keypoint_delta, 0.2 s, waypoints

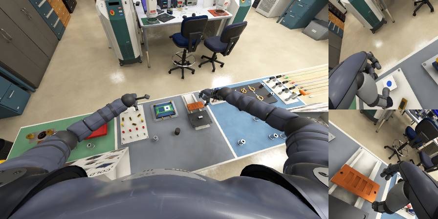R 288 657 477, 0 100 0, -25 0 97, 63, tips 15 8 124, 24 86 126, 6 86 125, -10 40 66, -21 39 59. L -200 662 446, 1 100 1, 26 0 -97, 30, tips 16 -16 107, 16 -78 107, 6 -43 74, -10 -40 66, -21 -39 59. Base. Head 0 59. Camera 735, 0 85 52, 100 0 0

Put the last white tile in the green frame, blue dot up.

R501500500t500500500i500500500m500500500r500500500l500501500 L488517500499501496497501504t500500500i500500500m500499499r500500500l500500499 B500500500
